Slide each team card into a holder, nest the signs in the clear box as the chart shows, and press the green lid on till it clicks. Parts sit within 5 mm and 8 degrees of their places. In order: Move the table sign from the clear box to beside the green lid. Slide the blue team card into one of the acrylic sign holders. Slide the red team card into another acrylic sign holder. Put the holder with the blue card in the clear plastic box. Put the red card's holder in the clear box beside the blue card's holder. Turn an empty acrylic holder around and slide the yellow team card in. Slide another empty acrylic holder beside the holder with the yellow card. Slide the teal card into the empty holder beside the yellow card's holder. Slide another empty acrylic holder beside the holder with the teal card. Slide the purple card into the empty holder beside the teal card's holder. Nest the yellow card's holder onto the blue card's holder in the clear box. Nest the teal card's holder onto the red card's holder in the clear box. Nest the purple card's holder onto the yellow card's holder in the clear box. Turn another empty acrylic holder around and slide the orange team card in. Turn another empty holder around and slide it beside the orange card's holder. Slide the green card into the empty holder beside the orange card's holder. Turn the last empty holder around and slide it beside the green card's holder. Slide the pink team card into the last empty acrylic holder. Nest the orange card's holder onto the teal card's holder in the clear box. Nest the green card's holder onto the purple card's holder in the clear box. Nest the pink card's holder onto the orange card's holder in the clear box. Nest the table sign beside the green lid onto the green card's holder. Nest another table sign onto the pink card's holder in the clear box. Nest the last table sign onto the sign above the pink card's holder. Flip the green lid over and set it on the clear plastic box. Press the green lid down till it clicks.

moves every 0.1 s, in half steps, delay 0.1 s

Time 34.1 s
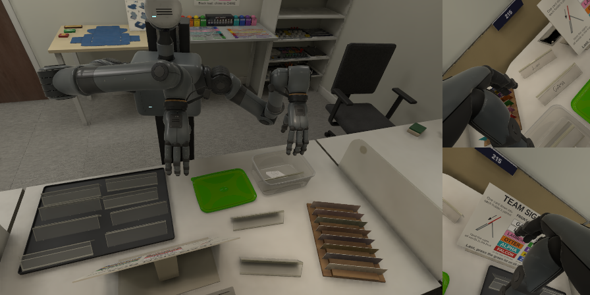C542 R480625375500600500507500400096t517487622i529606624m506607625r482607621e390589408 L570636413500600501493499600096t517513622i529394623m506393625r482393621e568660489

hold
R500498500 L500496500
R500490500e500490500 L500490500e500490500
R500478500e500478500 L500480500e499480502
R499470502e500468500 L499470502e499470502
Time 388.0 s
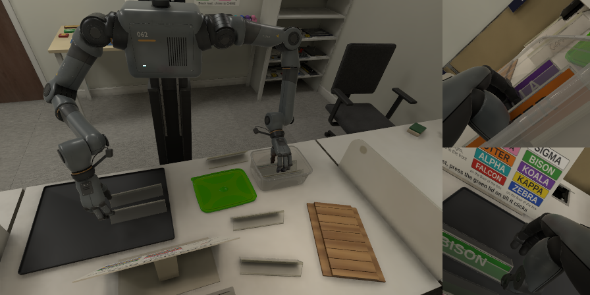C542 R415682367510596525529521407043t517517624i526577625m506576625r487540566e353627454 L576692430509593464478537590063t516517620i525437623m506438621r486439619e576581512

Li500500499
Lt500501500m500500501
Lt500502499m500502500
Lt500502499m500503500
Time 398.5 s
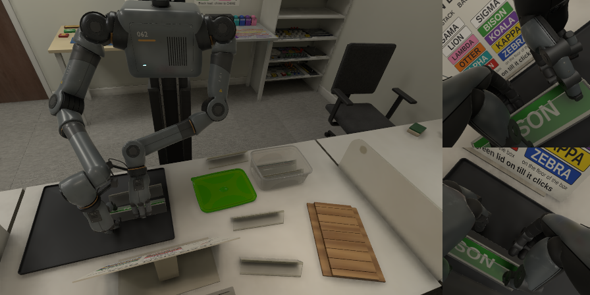C542 R419693364500579561526559424026t516522624i525562624m506567624r487541561e371625431 L439691370503600491470509595060t517515621i525438625m506438625r486438621e503633451

L500522500494500498500e497498497
L500514500
hold
hold
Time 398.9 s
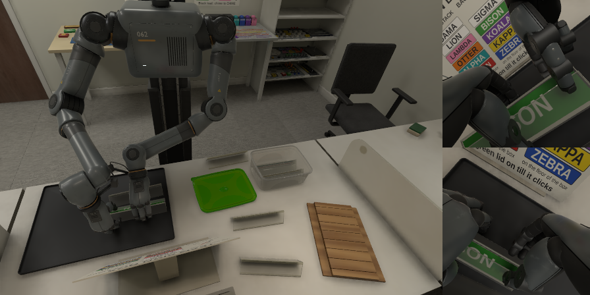C542 R419693364500579561526559424026t516522624i525562624m506567624r487541561e371625431 L438695369504599488470513595060t517515621i525438625m506438625r486438621e502633451

hold
Lt498495501i500505498m500505498r500505498
L500500500
Lt499495501i500505498m500505497r500505498
Lt500494501i500505498m500505497r500505498
Lt501493501i500505498m500505497r500505498
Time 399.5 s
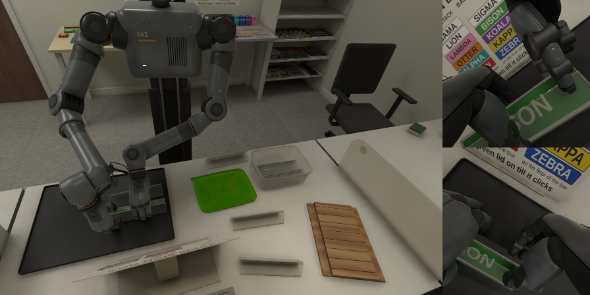C542 R419693364500579561526559424026t516522624i525562624m506567624r487541561e371625431 L438695369504599488470513595049t515509622i524444623m506444622r487444618e502633451

Lt501492501i500505498m500505497r500505498
Lt501488502i500505498m500505497r500505498
Lt501486502
hold
Lt501489502
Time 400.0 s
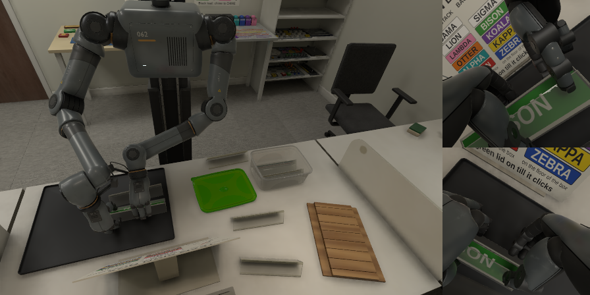C542 R419693364500579561526559423026t516522624i525562624m506567624r487541561e371625431 L438695370504599488471513595045t516507623i524446622m506446620r487446618e502633451

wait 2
R499500502t501504500i500499500m500499500
Rt500501500i500501500m500500501
R500498500t500499500m500501500 L500500500500500500500
R498494499t500498500i500501500m500502500
R484474496t500497500i500502500m500503500
R465454490t500496500i500503500m500503500
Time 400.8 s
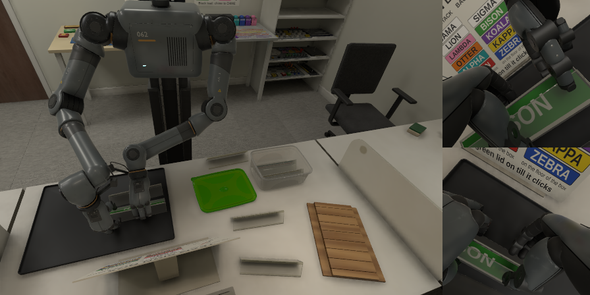C542 R418691363500579561526559424030t516520624i525564625m506570624r487541561e370625431 L438695369504599488471513595045t517507623i524446622m506446620r487447617e502633451

R443448492496500498500i501510500m500504500r500500502
R435454501491498496500t500499500m500504500r500499504 L500494500
R457472532479498494500r500499504 L506468502
R488490562470498490500r500500503 L516442509
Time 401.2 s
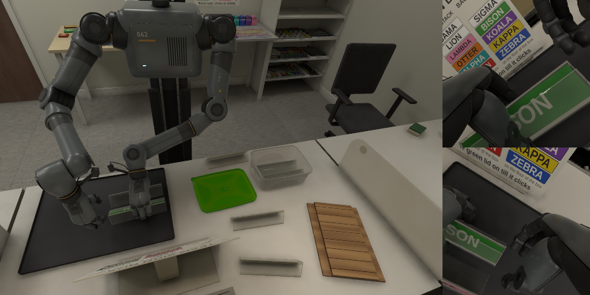C542 R406682364501584554528552419040t516518624i526574625m506574624r487540565e358623438 L439692369504599488470513595045t517507623i524446622m506446620r487447617e504633451

R504498580466498488500t501501500i500501500r500500502 L546434525502500501500
R511496580466496488500 L573440538
R510498571470496490500 L588446543e592506535
R509500558473498491500 L591448541503500499500e591500537
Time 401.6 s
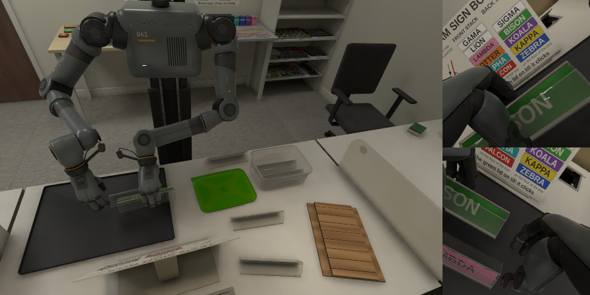C542 R408681380507595532533528410040t517519624i526575625m506575624r487540566e348625462 L452679376503599489470512595045t517507623i524446622m506446620r487447617e519635457

R505502535 L595454543504500500500e588496544
R502502512494500498500 L595462547e585494552
L600472547504500500500e586486559
L601484548e584480564
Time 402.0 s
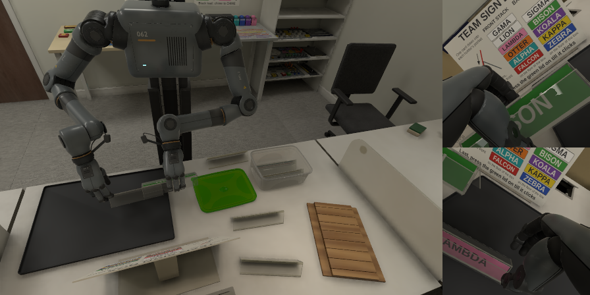C542 R408682384509596525534520408040t517519624i526575625m506575624r487540566e346625469 L473671386502600491471510595045t517507623i524446622m506446620r487447617e538633468

R502500501 L603492551e583472571
L601498550503500499500e580464574
L601500550504500500500e577452577
L601500550e571442579
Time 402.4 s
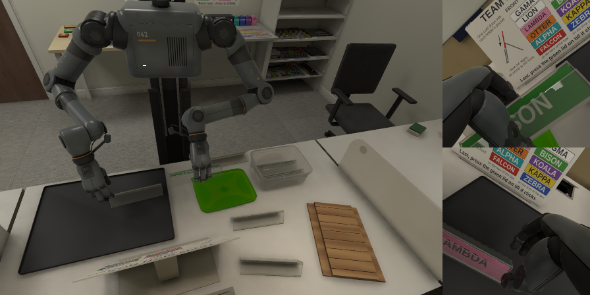C542 R409681384509596525534520408040t517519624i526575625m506575624r487540566e346625469 L495670397502600493471508595045t517507623i524446622m506446620r487447617e556625484

L601500550504500502500e567432579
L603500551e563420578
L603498549503500499500e557408573
L601498548503500499500e548396563
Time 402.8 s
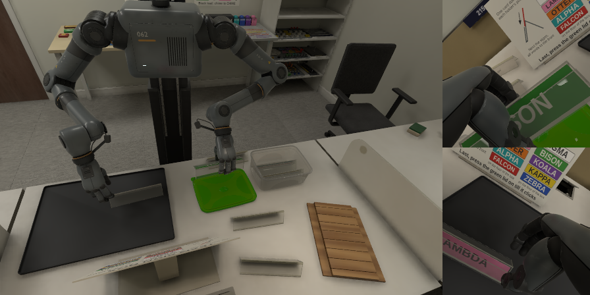C542 R409682384509596525534520408040t517519624i526575625m506575624r487540566e346625469 L517670407502600494471506595045t517507623i524446622m506446620r487447617e570608501

L601500550504500502500
L599500549
L601498548503500499500
L598498546503502499500
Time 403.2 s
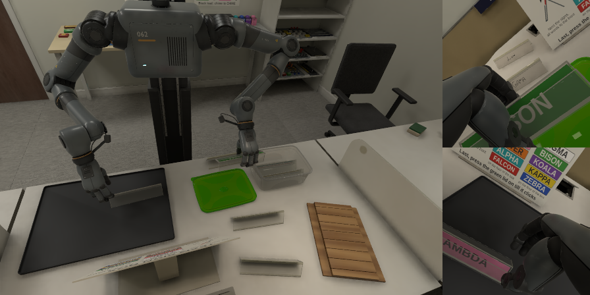C542 R409682384509596525534520408040t517519624i526575625m506575624r487540566e346625469 L539670418501600496471504596045t517507623i524446622m506446620r487447617e576582511

L581500540504502502500
L566500534e498410488
L560500529e496428490
L560500529502500501500e491464518
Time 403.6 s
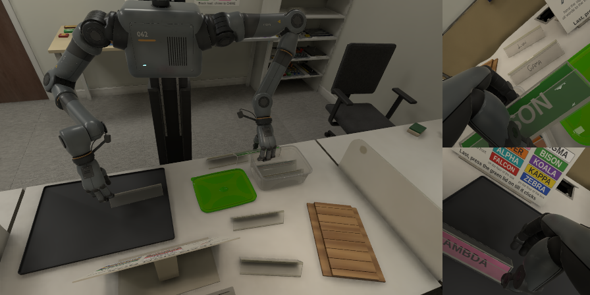C542 R409682384509596525534520408040t517519624i526575625m506575624r487540566e346625469 L555670425500600497471503596045t517507623i524446622m506446620r487447617e576562511

L570502535504500502500e485498557
L580500541e481510574
L581498540e478514569
L571498533501500498500e478522558
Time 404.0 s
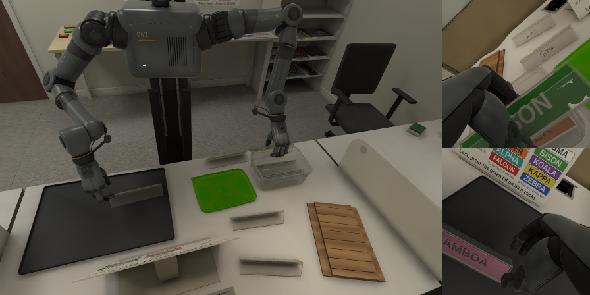C542 R409681384509596525534520408040t517519624i526575625m506575624r487540566e346625469 L571670434500600499471501596045t517507623i524446622m506446620r487447617e572563524

L540498518e486518535
L511500505
hold
hold
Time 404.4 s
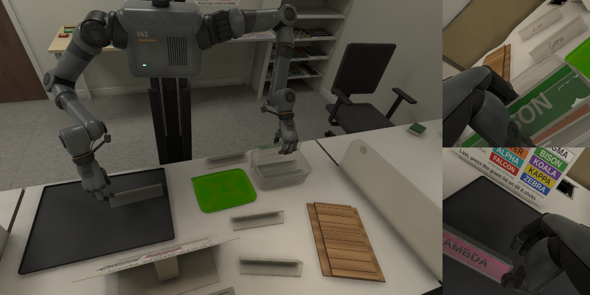C542 R409682384509596525534520408040t517519624i526575625m506575624r487540566e346625469 L577670436500600499472501596045t517507623i524446622m506446620r487447617e571566529

R499500502t500499500i500502500m500502500 L504500491493500497500
R499502502 L508502480483502495500
L509506473474502494500
Rt500499500 L508508471473502493500
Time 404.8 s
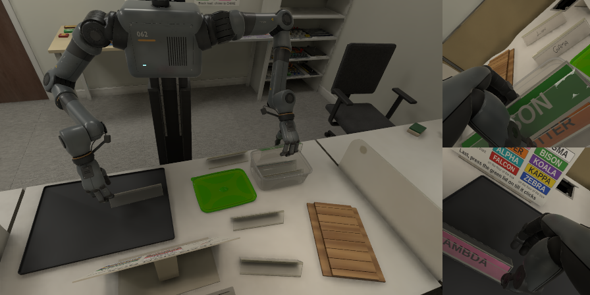C542 R409682384509596525534520408042t517518624i526576625m506576624r487540566e346625469 L578671432503599488473512595045t517507623i524446622m506446620r487448617e567577535

L508508471473502491500
L508508471473502491500
R498500499 L508508471473502493500
L509512471474502494500
